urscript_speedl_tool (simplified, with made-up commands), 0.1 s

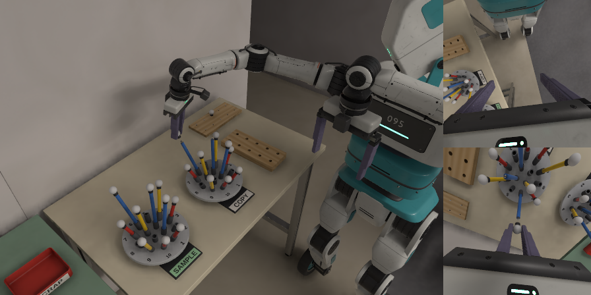R -163 777 985, -15 99 6, -38 0 -92, 23. L 305 632 682, 0 100 0, 66 0 -75, 128. Base. Camera 988, 0 65 76, 100 0 0

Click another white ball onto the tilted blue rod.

right: speedl(in_tool([0.013, -0.001, 0.017, 0.00, 0.00, 0.00]), a=5)
right: rq_move(255)
left: speedl(in_tool([0.000, 0.000, 0.000, 0.00, 0.00, 0.00]), a=5)
left: rq_move(0)
set_base([0.000, 0.000, 0.00])
